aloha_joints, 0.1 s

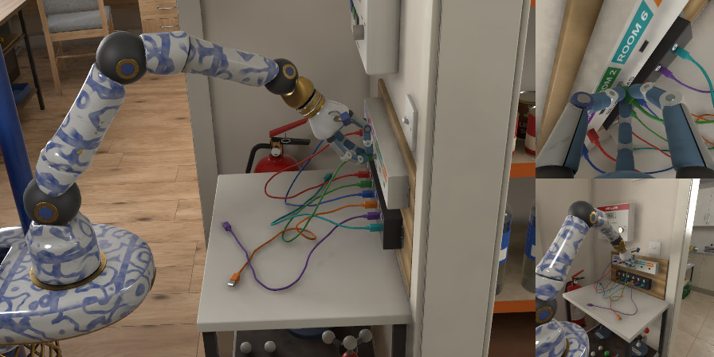R joints -2 28 20 88 135 -30 49, 704 140 1078, 69 -1 -72, -72 -1 -69, 9, tips 0 -8 145, 13 8 146, -12 8 146. Torso joints 514. Base. Camera 553 -1216 1763, -4 88 -48, 100 1 -6
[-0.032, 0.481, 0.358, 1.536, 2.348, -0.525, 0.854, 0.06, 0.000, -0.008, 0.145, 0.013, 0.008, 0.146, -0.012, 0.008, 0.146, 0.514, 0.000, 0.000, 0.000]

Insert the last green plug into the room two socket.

[-0.034, 0.489, 0.356, 1.527, 2.345, -0.524, 0.853, 0.00, 0.001, -0.006, 0.144, -0.003, 0.003, 0.138, 0.003, 0.003, 0.138, 0.514, 0.000, 0.000, 0.000]
